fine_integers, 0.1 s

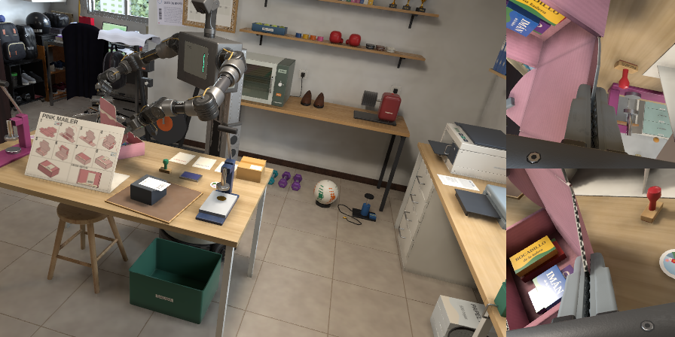R 549 -276 167, 42 77 -47, 88 -48 0, 3. L 554 24 169, 36 -67 -65, 87 49 -1, 3. Base. Camera 1415 1768 914, -66 -63 -42, -73 68 13
54933,-27624,16710,-19980,-11753,-11963,255,55437,2408,16942,11851,20230,-5527,264,0,0,0

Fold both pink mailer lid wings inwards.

53487,-26287,16781,-22621,-8276,-13678,404,54108,1182,16927,7999,21684,-3877,409,16,-1,-1
